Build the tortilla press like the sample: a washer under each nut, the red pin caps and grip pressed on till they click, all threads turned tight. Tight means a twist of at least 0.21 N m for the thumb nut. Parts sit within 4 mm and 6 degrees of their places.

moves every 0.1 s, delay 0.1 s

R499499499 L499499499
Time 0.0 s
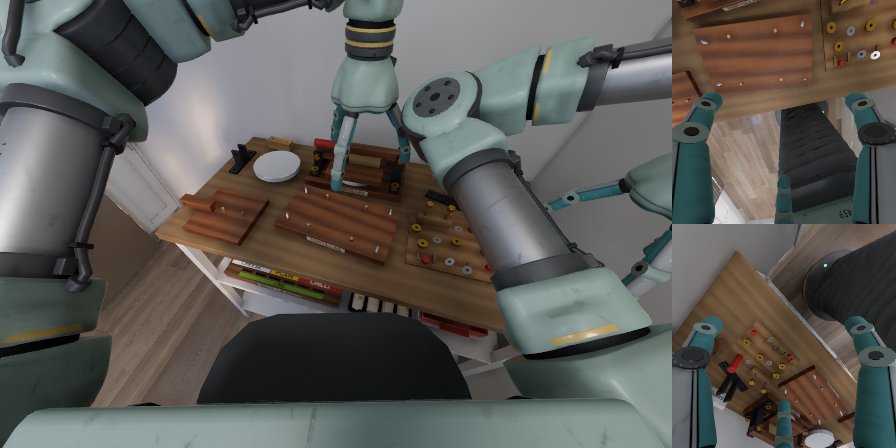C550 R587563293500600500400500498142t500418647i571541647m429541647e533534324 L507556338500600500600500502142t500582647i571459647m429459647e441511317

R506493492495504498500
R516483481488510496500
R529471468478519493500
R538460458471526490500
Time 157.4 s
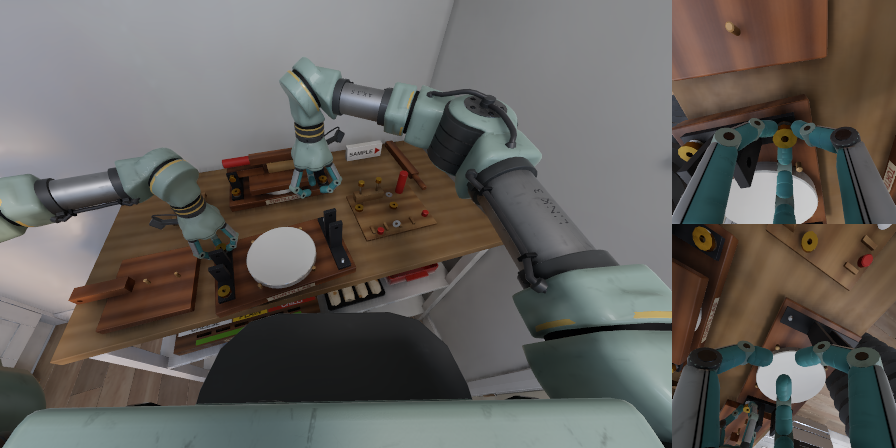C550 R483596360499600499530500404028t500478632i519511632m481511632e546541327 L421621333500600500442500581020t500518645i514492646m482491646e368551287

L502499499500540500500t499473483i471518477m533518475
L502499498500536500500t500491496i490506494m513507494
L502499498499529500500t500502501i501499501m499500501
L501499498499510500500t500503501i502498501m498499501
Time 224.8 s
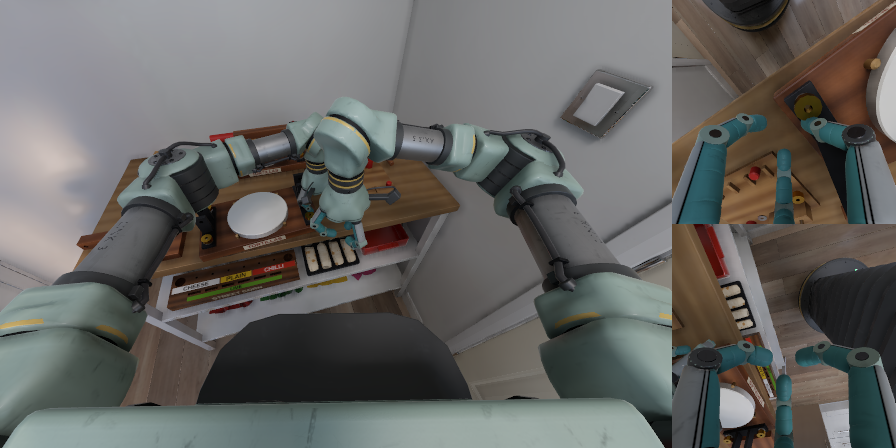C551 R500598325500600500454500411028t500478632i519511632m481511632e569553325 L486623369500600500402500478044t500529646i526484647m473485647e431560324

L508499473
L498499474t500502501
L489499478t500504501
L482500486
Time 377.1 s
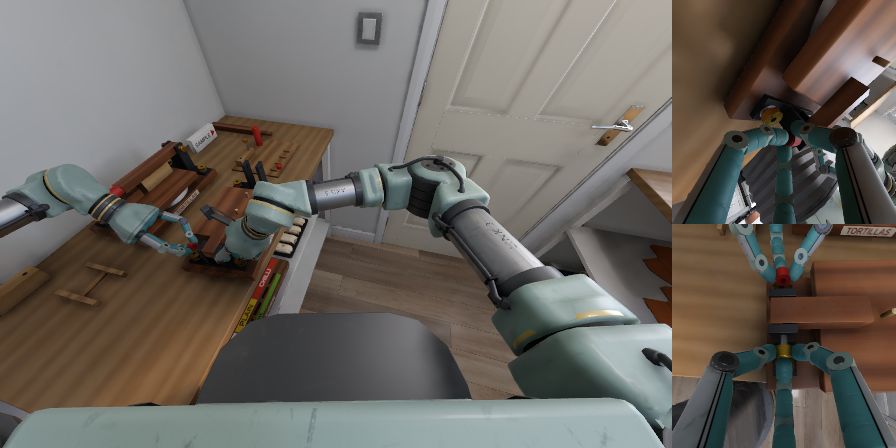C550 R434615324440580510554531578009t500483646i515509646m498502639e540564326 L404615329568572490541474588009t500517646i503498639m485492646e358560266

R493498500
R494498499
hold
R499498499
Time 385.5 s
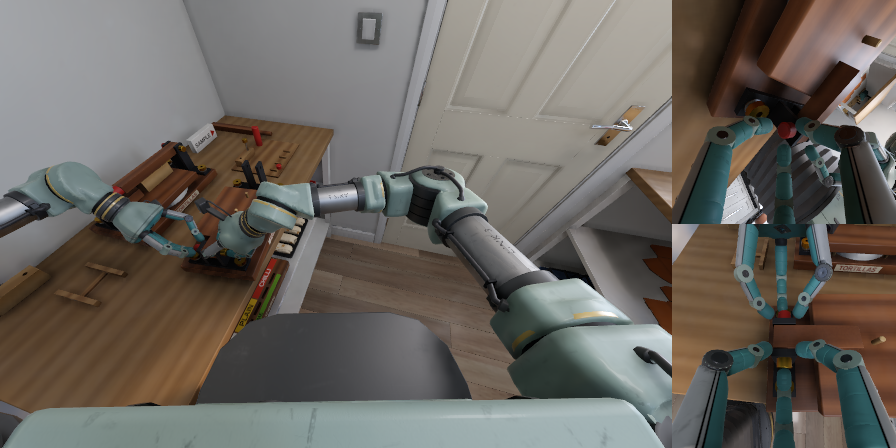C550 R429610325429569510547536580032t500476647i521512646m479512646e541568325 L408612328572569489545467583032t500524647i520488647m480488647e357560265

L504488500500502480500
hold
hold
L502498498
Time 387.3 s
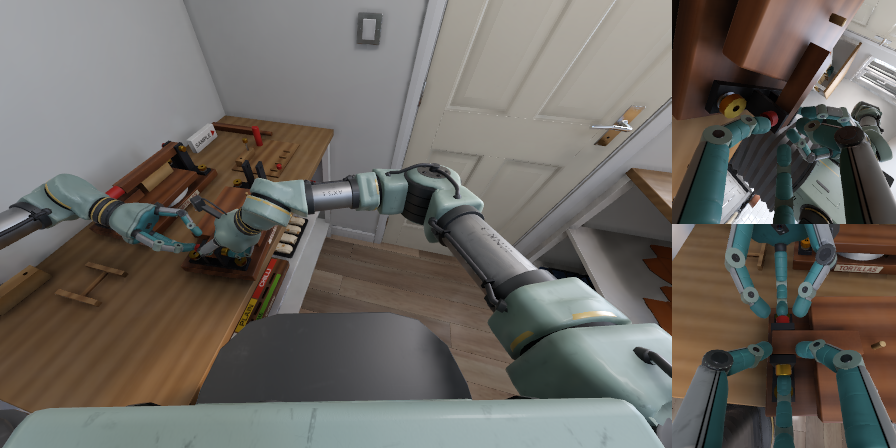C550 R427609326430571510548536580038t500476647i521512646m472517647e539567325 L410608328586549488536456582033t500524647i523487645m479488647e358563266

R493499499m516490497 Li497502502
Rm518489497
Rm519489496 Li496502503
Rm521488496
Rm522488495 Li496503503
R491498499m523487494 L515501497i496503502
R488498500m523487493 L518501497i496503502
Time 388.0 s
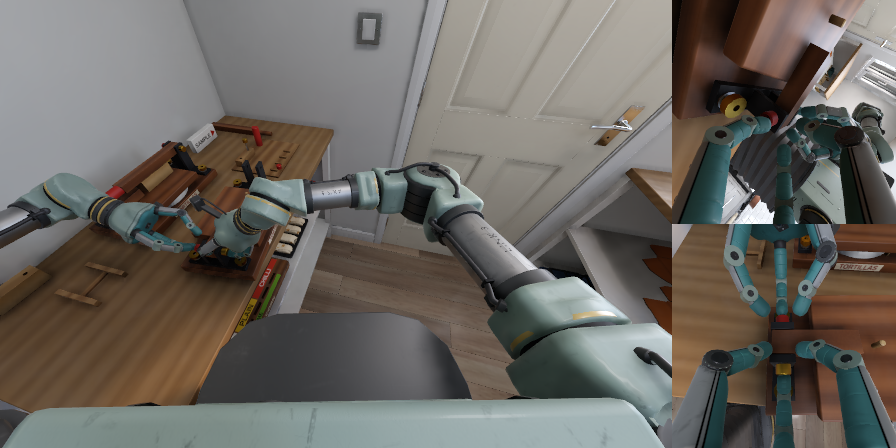C550 R427609326431572510549536580037t500476647i521512646m473516648e538567325 L410608328586550488537456582033t500524647i522487647m479488647e358563266

R486498500m524486492 L519502496
R485498500m525485492 L520502496
R485498500m527485491 Li496503501
Rm528484491 L521502496i495503501
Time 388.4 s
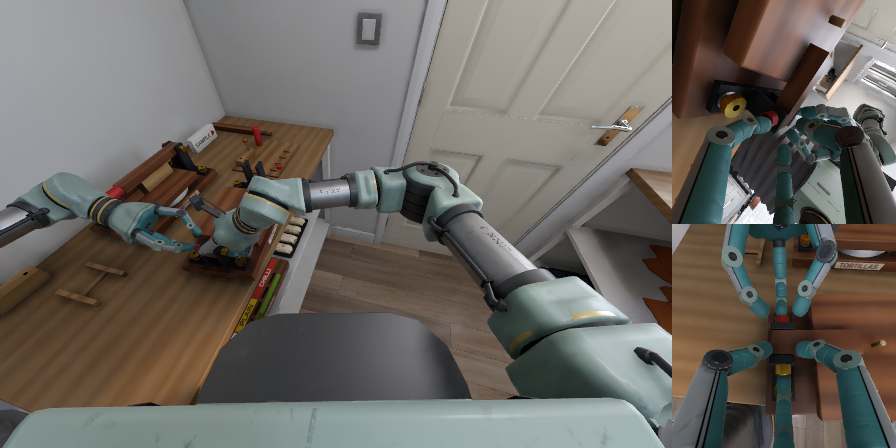C550 R427610326432572510549535580037t500476647i521512646m472516648e538566326 L410608329585551489537456582033t500524647i522487647m479488647e358563266

R485498500m530483490
Rm531483489
Rm532483488 Li494504502
Rm534482487
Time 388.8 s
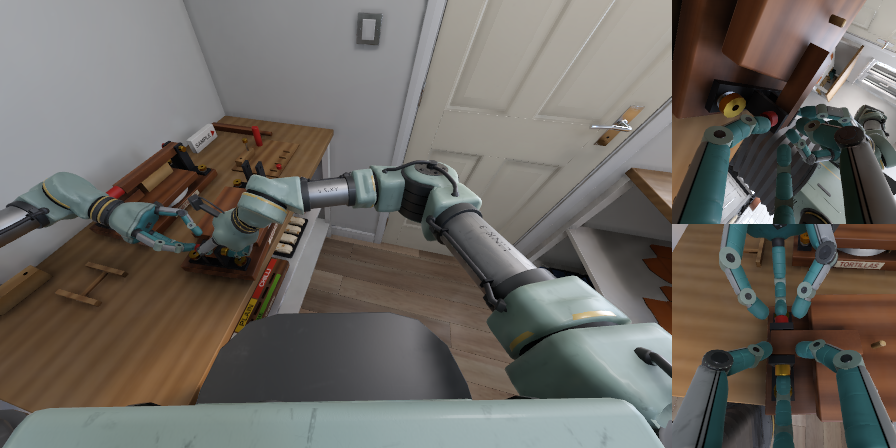C550 R427610326432573510549535580037t500476647i521512646m472515648e537566326 L410607329585551489537456582033t500524647i523487646m479488647e358562266

Rm535482487
Rm535481486 Li493505502
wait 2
R490497499m536482485 L515503497i492505502
R496498498 L510503498
R501498497 L505503499i492506502
R505498497 L500502500
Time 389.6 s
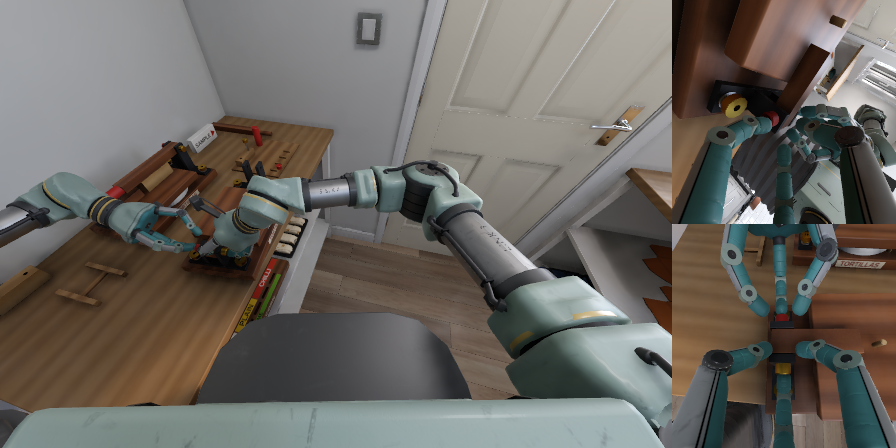C550 R427610326432573510549535580035t500476647i521512646m475514647e538566326 L410608329585551489537456582032t500524647i520488647m479488647e358563266

R508497496 L497502500
R510495496m529485484 L493501500
R509494497 L494500500i498503499
Rm522488486 Li500501499
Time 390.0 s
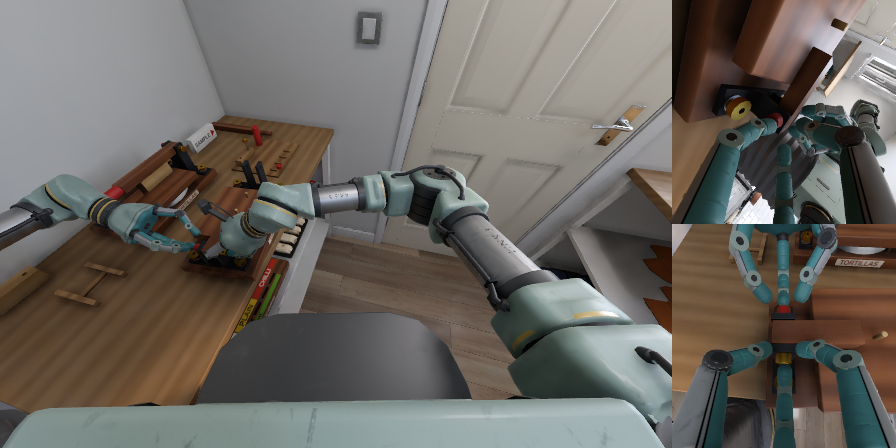C550 R430610325430570510548536580024t500476647i521512646m490507644e541568325 L408608329587548487537456582028t500524647i516492649m479488647e359564267

Rm503498497 L498499499500500499500i504497499
Rm481510510 Li505496499
Rm476513512 L501499499i505496499
Rm479511510
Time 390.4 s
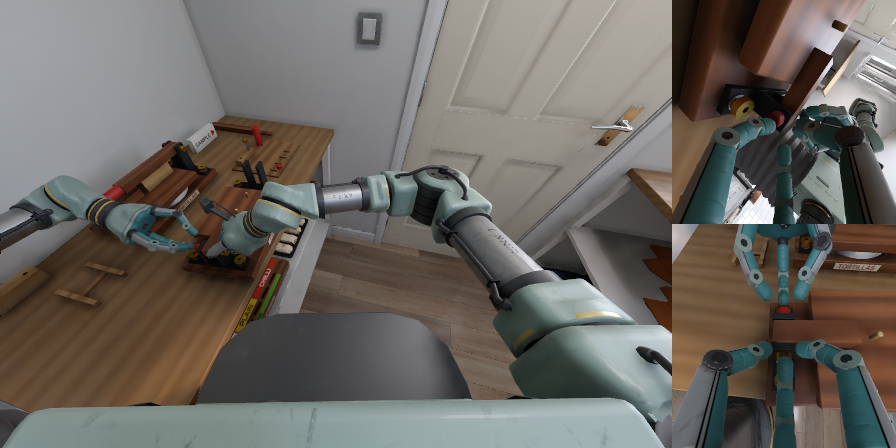C550 R431610325429569510547536580019t500476647i521512646m496504640e543568325 L407609329587547487536456582030t500524647i518490647m479488647e359564268

hold
hold
R506492498 L495490499
R511485497 L488482500t500504500i503498500m497498500
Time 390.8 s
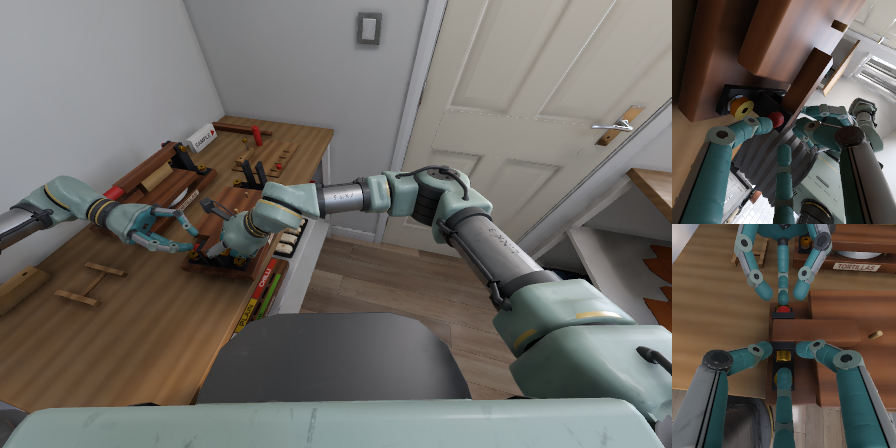C550 R431610325429569510547536580031t500476647i521512646m480512647e543569325 L407609329587547487536456582032t500524647i521488647m479488647e359564268

R513478497 L478478497501502503500t500512500i510494500m489494500
R513476497 L469480491503505507500t500520500i517490500m482490500
R508481497 L454490482505510514500t500519500i517490500m483490500
L440500475506513519500
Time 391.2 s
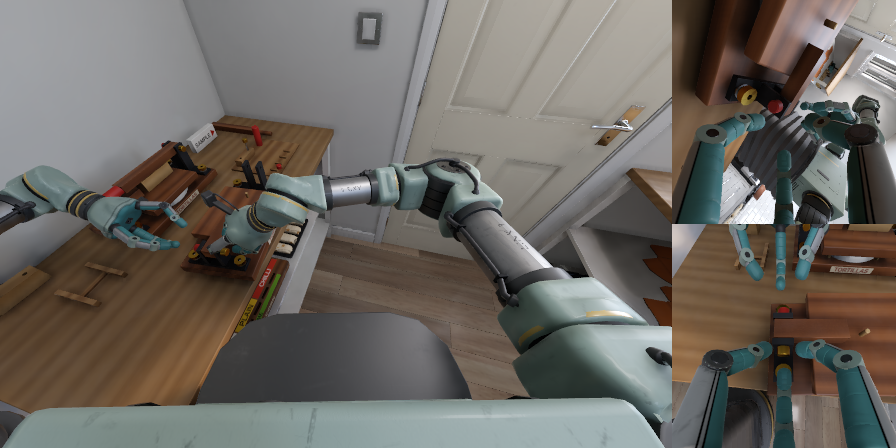C550 R434604324429569510547536580032t500476647i521512646m480512647e546565326 L400603328585550485540456580059t500539647i532482647m468482647e359561267

R502494498 L430507471506516522500
L426511468506517523500
L425512467507518524500
L427512467507518524500
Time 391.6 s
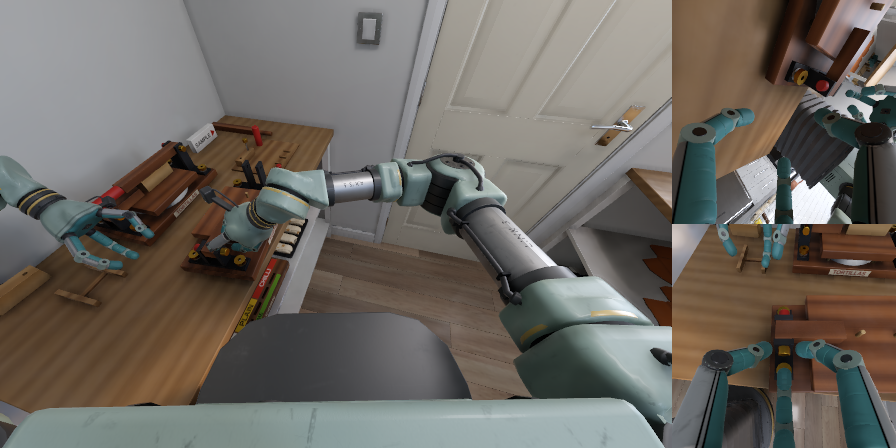C550 R435602324429569510547536580032t500476647i521512646m480512647e547563327 L378606319569569477561462569077t500547647i540477647m460477647e358556265

L436510471506516521500
L449507476504513517500
L468504484502509511500
L483502491
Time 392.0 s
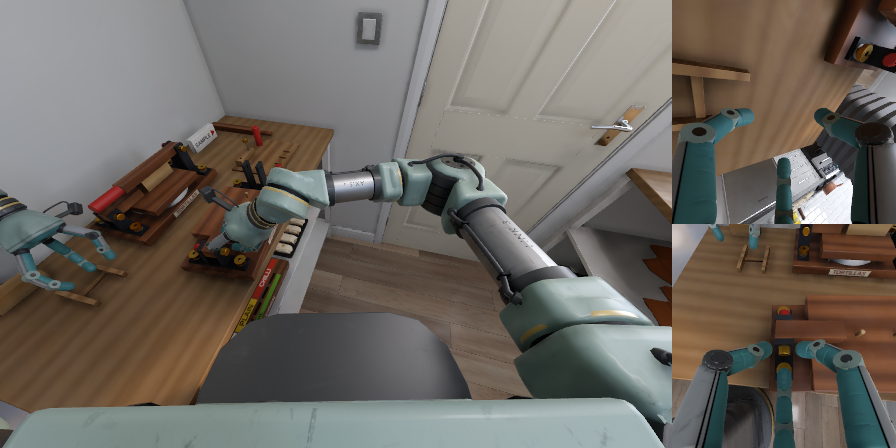C550 R435602324429569510547536580032t500476647i521512646m480512647e547563327 L358610311548583473578473556077t500547647i540477647m460477647e356553262

hold
hold
hold
L502498498500500501500
hold
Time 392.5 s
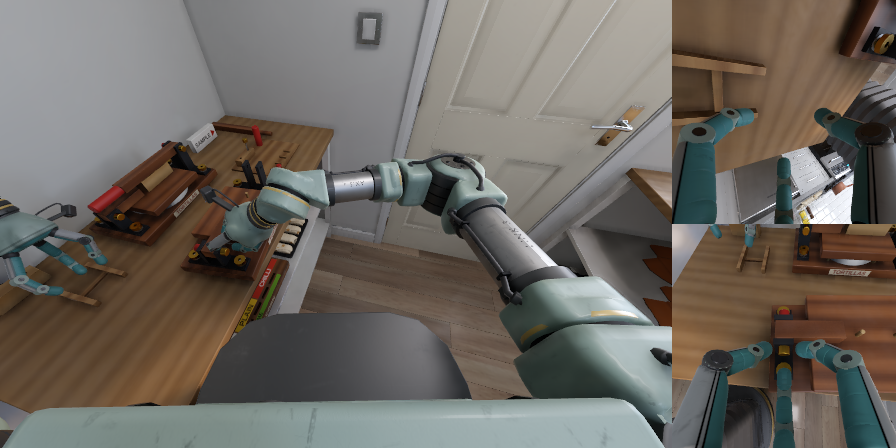C550 R435602324429569510547536580032t500476647i521512646m480512647e547563327 L355611309544585471581476553077t500547647i540477647m460477647e356552261

hold
hold
hold
B494500497
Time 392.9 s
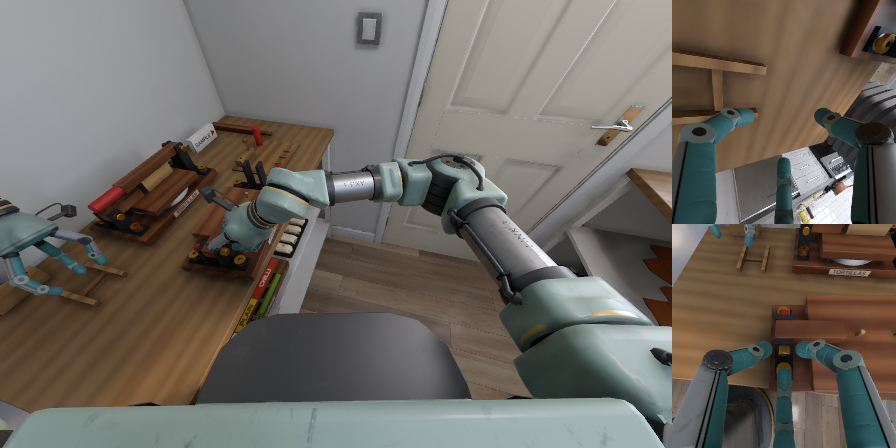C550 R435602324429569510547536580032t500476647i521512646m480512647e547563327 L355611309544585471581476553077t500547647i540477647m460477647e356552261

B485501492
B473503485
B463504479
B453505474
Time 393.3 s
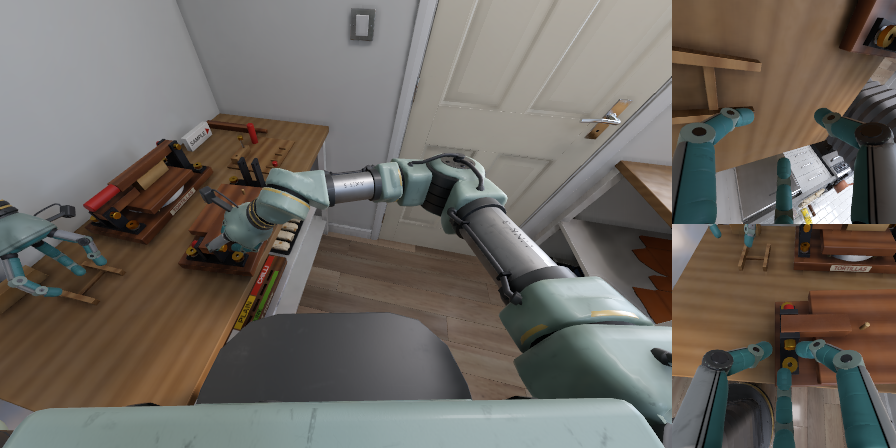C551 R435602323429569510547537580032t500476647i521512646m480512647e547563327 L355611308544585471581476553077t500547647i540477647m460477647e355552259

B445506470
B438507467
B434507464
B431508462
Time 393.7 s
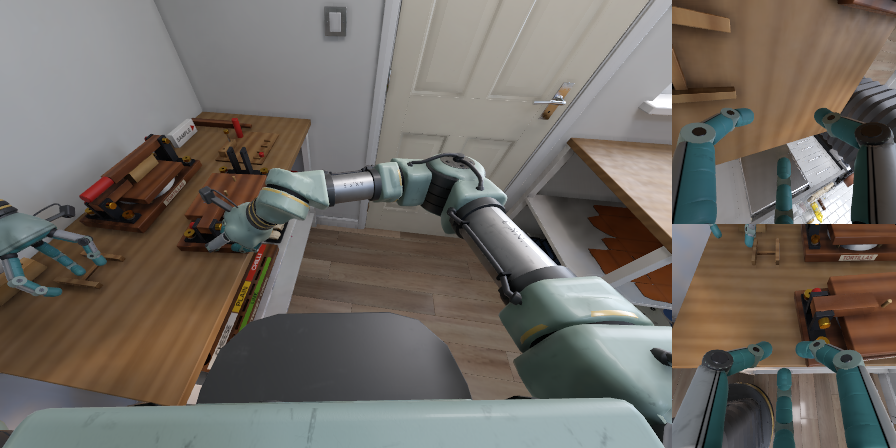C551 R435602324429569510547536581032t500476647i521512646m480512647e546563330 L355611309544585471581476553077t500547647i540477647m460477647e355552261

B430508462
B431508462
B435507464
B440507467
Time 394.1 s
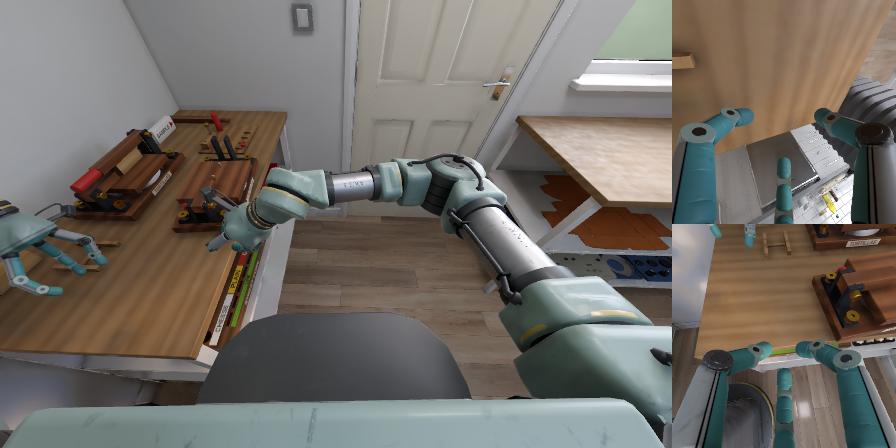C550 R435602324429569510547536581032t500476647i521512646m480512647e546563331 L354611309544585471581476553077t500547647i540477647m460477647e355552263

B446506471
B454505475
B464504480
B474503485
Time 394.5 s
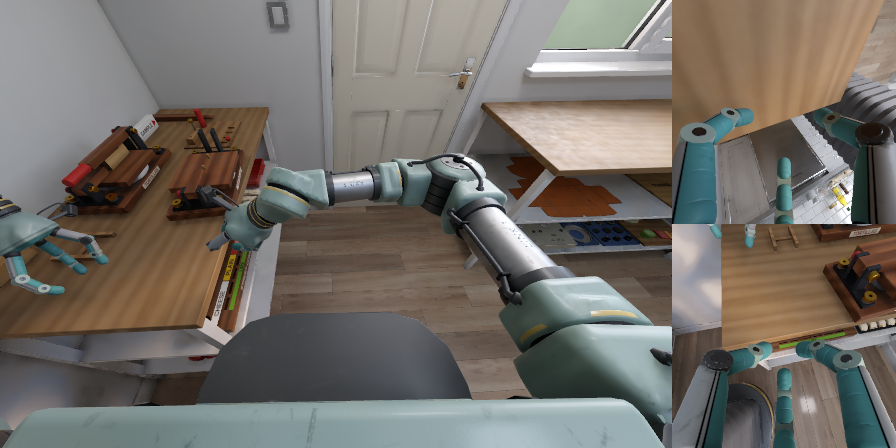C550 R435602325429569510547536581032t500476647i521512646m480512647e547563330 L355611310544585471581476553077t500547647i540477647m460477647e356552264

B485501492
B495502496
B500509495
B500520489
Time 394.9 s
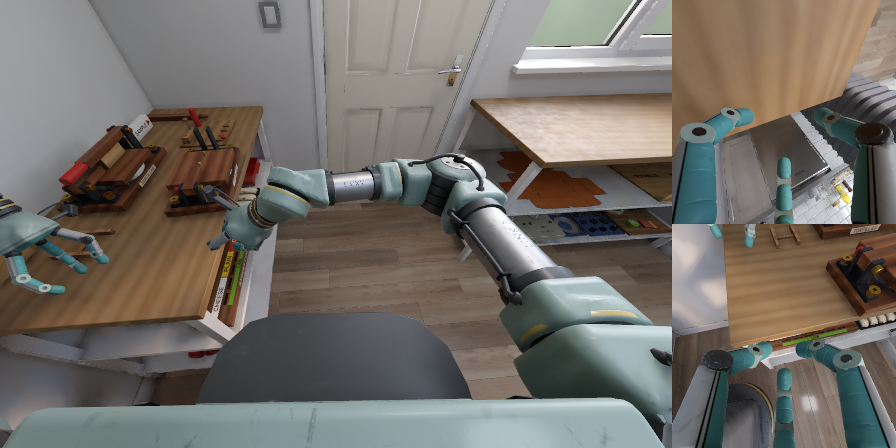C550 R435602325429569510547536580032t500476647i521512646m480512647e547563328 L355611310544585471581476553077t500547647i540477647m460477647e356552263

R498499498 B498532483
B497541478
B497549474
B497553471
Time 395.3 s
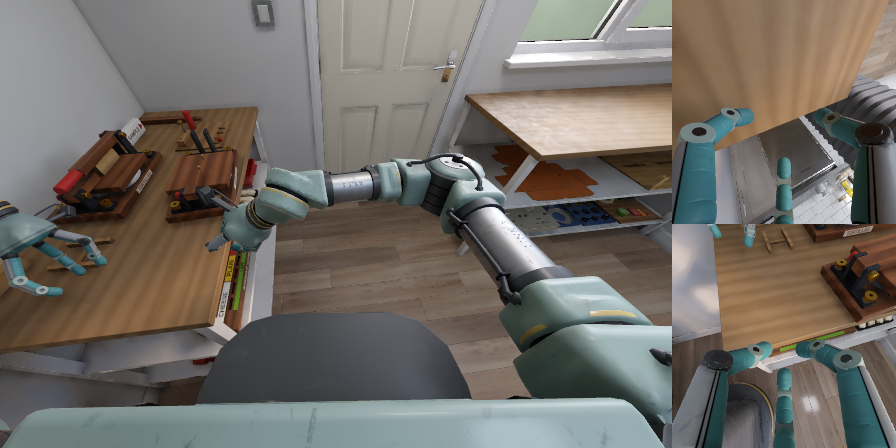C550 R434602324429569510547536581032t500476647i521512646m480512647e547563327 L354611309544585471581476553077t500547647i540477647m460477647e357552260

B498555470
B498553470
B498550472
B498544476
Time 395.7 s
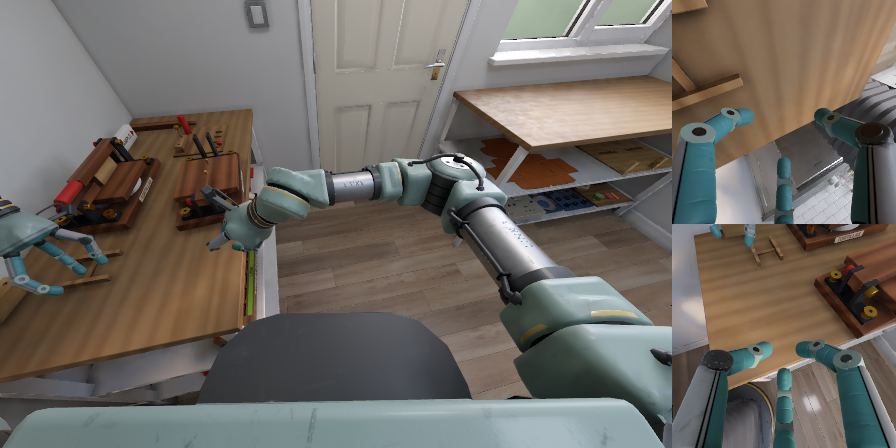C550 R435602324429569510547536580032t500476647i521512646m480512647e550563327 L355611310544585471581476553077t500547647i540477647m460477647e359552260

B498536481
B498525486
B499514492
hold
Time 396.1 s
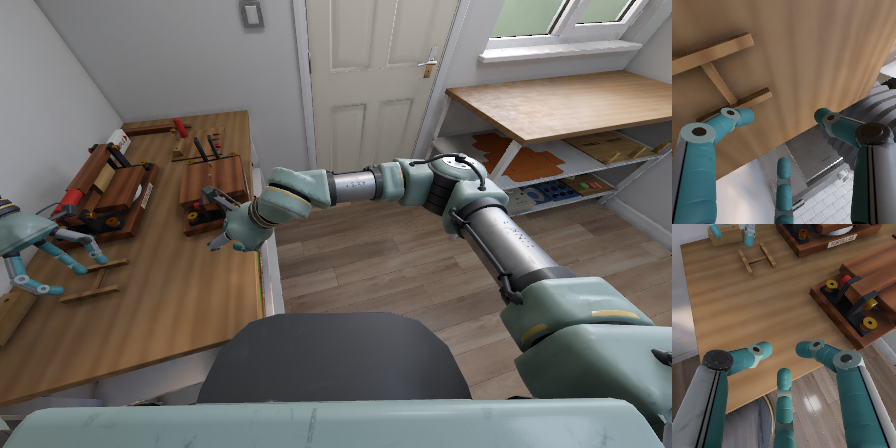C550 R436602324429570510547536580032t500476647i521512646m480512647e550563327 L356611309544585471581476553077t500547647i540477647m460477647e358552261

hold
hold
hold
hold
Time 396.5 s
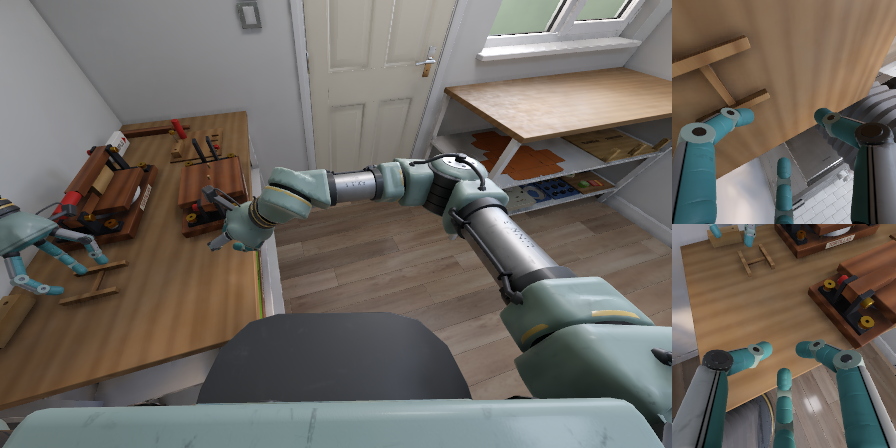C550 R435602324428569510547537580032t500476647i521512646m480512647e547563327 L355610309544585471581476553077t500547647i540477647m460477647e355552261

hold
hold
hold
hold
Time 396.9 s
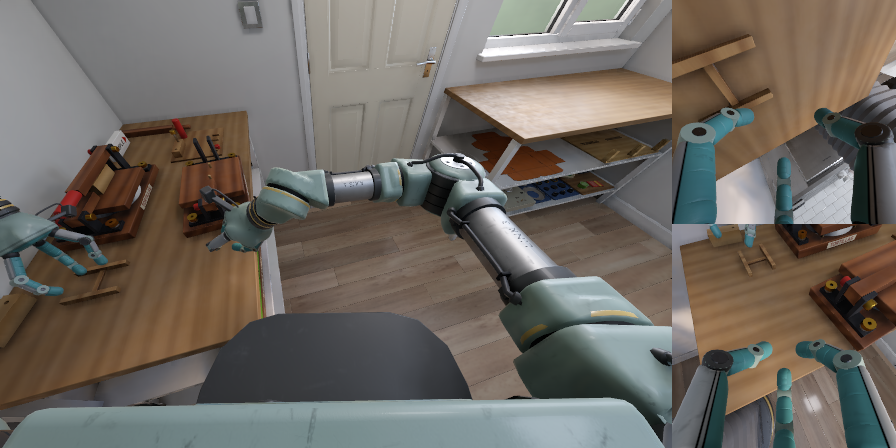C550 R435602324429569510547536580032t500476647i521512646m480512647e548563327 L355611309544585471581476553077t500547647i540477647m460477647e356552261

L487499492500504505500
L470502485500509510500
R500499498 L450504477500514515500
L438505472501518519500
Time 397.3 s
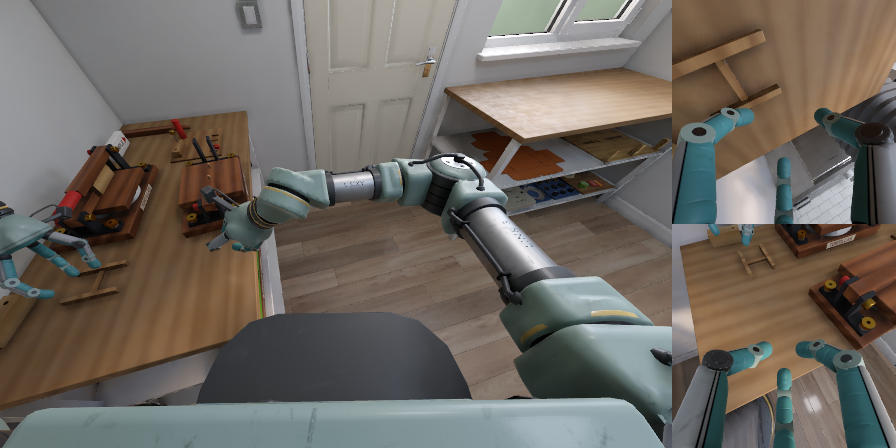C550 R435602324429569510547536580032t500476647i521512646m480512647e547563327 L349612307538587469585481549077t500547647i540477647m460477647e356552260

L430505468501520522500
L427505466501521524500
L426505466500521524500
L429506468500521523500
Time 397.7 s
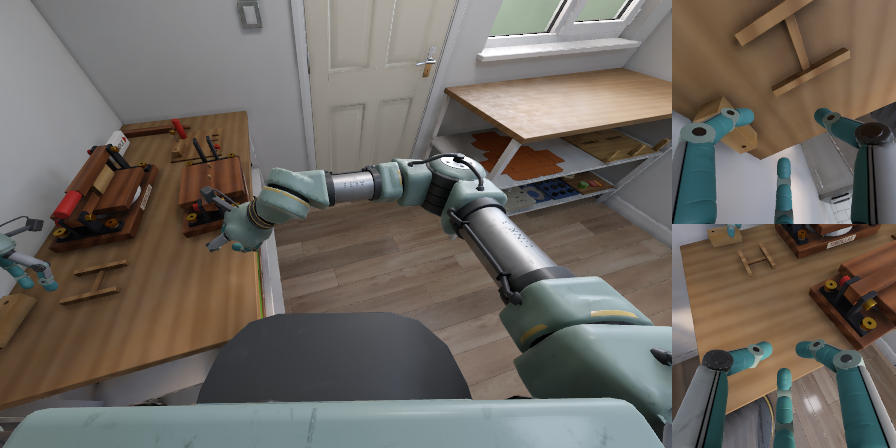C550 R435602324429569510547536580032t500476647i521512646m480512647e547563327 L327614298510593465595501530077t500547647i540477647m460477647e355550257

L444512474500516518500
L463518482500511513500
L481516490500506507500
hold
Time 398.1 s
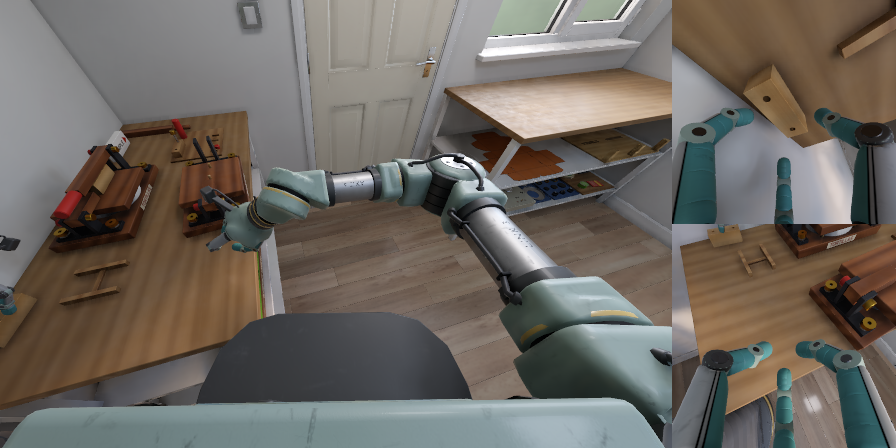C550 R435602324429569510547536580032t500476647i521512646m480512647e548563327 L309619290487593465597519514077t500547647i540477647m460477647e354551251

hold
hold
hold
hold
L500503499
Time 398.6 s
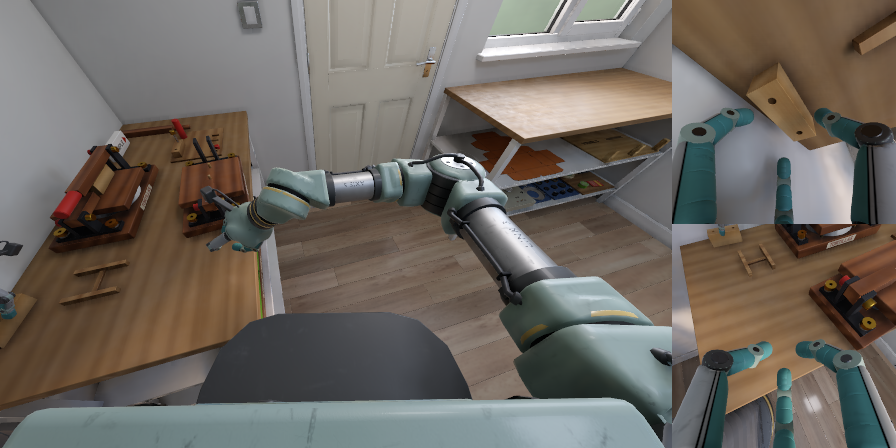C550 R435602324429569510547536580032t500476647i521512646m480512647e548563327 L308620290485593465597520512077t500547647i540477647m460477647e353552251

L499509500501499500500
L500514500
L501516500
L501517499
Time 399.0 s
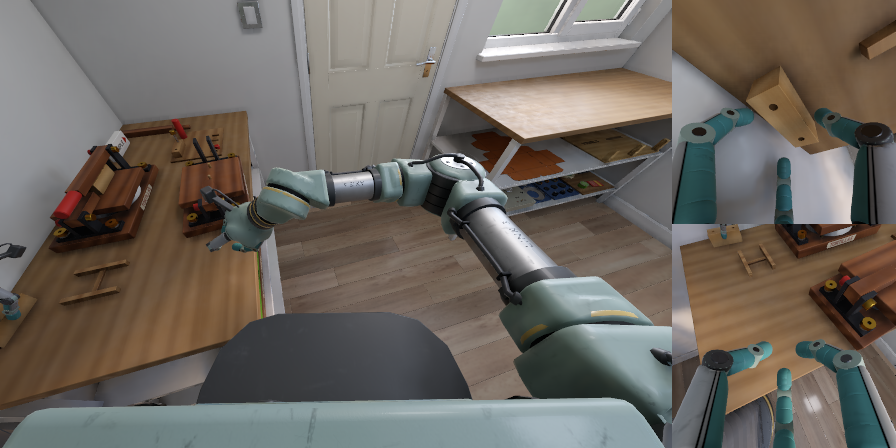C550 R435602324429569510547536580032t500476647i521512646m480512647e547563327 L307624290485593466597520513077t500547647i540477647m460477647e354553251

L501516499
L501512499
hold
hold
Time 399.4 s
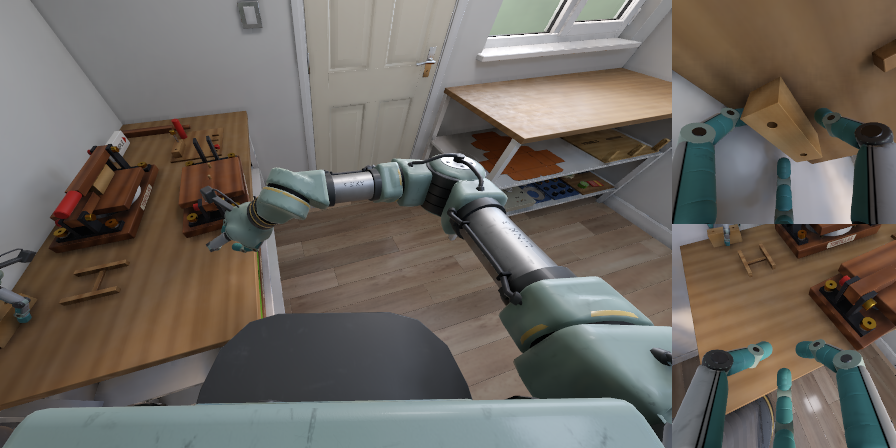C550 R435602324429569510547536580032t500476647i521512646m480512647e548563327 L307629290485593466597520513077t500547647i540477647m460477647e354554253

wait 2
Lt500496500i496502500m504502500
Lt500488500i490506500m510506500
Lt500488500i490506500m510506500
Lt500487500i490506500m510506500
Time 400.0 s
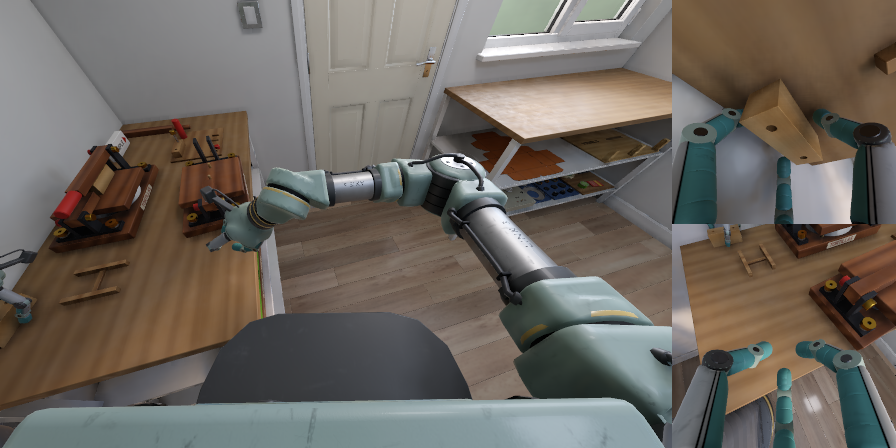C550 R435602324429569510547536580032t500476647i521512646m480512647e547563327 L307629290485593466597520514070t500543647i537478647m463478647e354554253

Lt500487500i489506500m511506500
Lt500499499i489506500m511507500
Li501500500m511508500
Lt500484494i487510493m514510493
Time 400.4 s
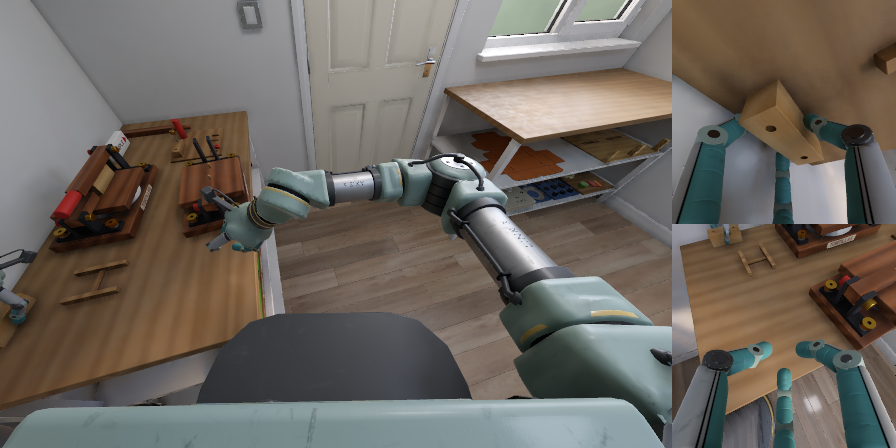C550 R435602324429569510547536580032t500476647i521512646m480512647e547563327 L307629290485593466597520513049t500533648i526482648m473482648e354554253

Lt500470489i474517484m525516484
Lt500462482i464522474m532521473
Lt500463482i473521480m526522479
Lt500461481i484521487m515522487
